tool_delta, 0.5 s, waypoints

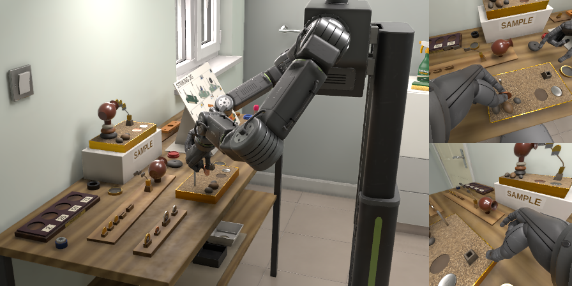R -54 652 1731, 4 74 -67, -100 1 -6, 40, tips 13 3 104, 13 75 105, 5 36 63, -8 34 56, -17 33 50. L -27 626 1531, 38 82 42, 92 -34 -19, 0, tips 12 -32 104, 14 -42 105, 5 -37 53, -8 -36 47, -18 -35 43. Base. Camera 721, 0 34 94, 100 0 0

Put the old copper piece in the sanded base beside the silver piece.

R500500500500500500501t500500500i500500500m500500500r500500500l499500500 L566524576489498490500t502490495i501510496m500501501r500500500l500500500 B500500500
